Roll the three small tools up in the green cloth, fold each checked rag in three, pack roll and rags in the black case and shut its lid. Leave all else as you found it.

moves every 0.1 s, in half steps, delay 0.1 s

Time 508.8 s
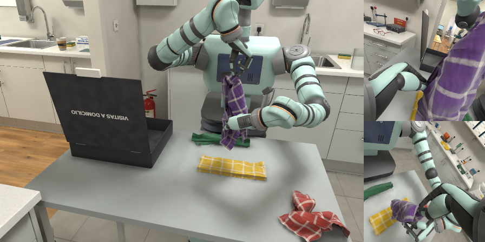C526 R540557463482598502598518502000t512534603i514545604m506538553e478551494 L538596451486555582595486526000t513465606i513453606m505462555e615590471

R482496497502530494500 L515478477494486502500
R480498497502530494500 L517476479492484500500
R478496495502530494500 L519476479492484500500
R478496495502530494500 L519476479490484499500
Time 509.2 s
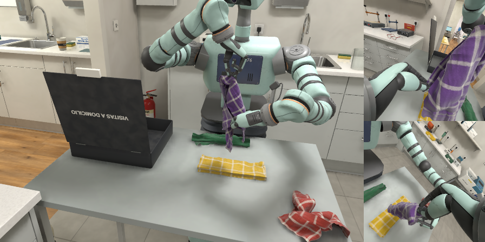C526 R536557462488599508597514479000t512534603i514545604m506538553e471552497 L541591445476560577592488538000t513465606i513453606m505462555e620588470

R480498497502530494500 L517476479490482499500
R480498497502530494500e481514509 L517474479492482500500
R478496495502530494500 L519474481492484500500
R480498493502530494500 L519474483490484497500
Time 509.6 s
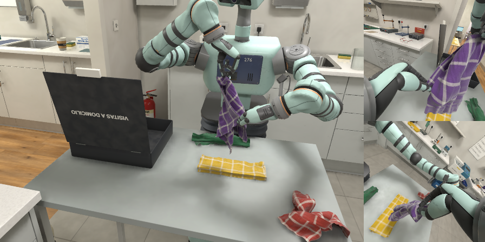C526 R531557460495599512590510457000t512534603i514545604m506538553e466554500 L545586439467565569586490551000t513465606i513453606m505462555e625586470

R482500493502530494500 L519474483488480495500e518494499
R483502491500530494500 L521472487484480493500e518492499
R485502489498530494500 L521470489485480491500
R485502489500530496500 L521470489485478491500
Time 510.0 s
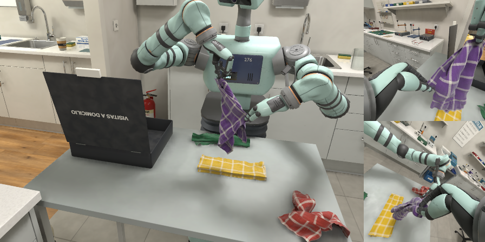C526 R528558457503599513578506437000t512534603i514545604m506538553e461556503 L549581435461573556576492564000t513465606i513453606m505462555e630584470

R485502489500530496500 L521470489485478491500
R485502489498530496500 L521470491485480491500
R485504489498530496500 L521472491485480489500
R487504489500530496500 L518474493487480489500
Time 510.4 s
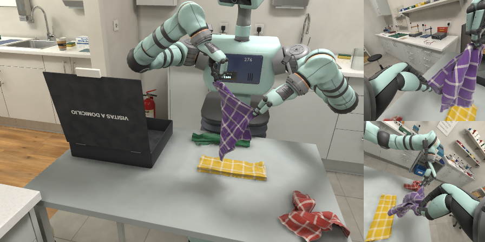C526 R524559454509599511561504421000t512534603i514545604m506538553e458556505 L553576432459582539564495577000t513465606i513453606m505462555e636579470

R491504487500530496500 L516474497487480489500
R493504486498530496500 L516476501489480487500
R495504486498530498500 L516478503491480485500
R495504484498532500500e502502498 L514478503491482487500
